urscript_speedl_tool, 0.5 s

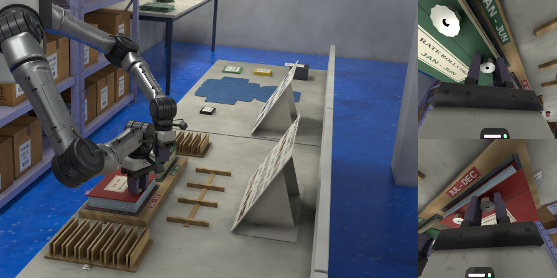R -170 777 1741, 0 100 0, -60 0 -80, 27. L -119 777 2008, 0 100 0, 58 0 -81, 27. Base. Camera 862, 2 33 94, 100 -6 0

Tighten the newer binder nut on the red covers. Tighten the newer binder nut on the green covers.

speedl(in_tool([0.000, -0.001, 0.000, 0.01, 0.01, 1.16]), a=5) # right
rq_move(254) # right
speedl(in_tool([0.000, 0.001, 0.000, 0.01, 0.00, 1.16]), a=5) # left
rq_move(255) # left
set_base([0.000, 0.000, 0.000])
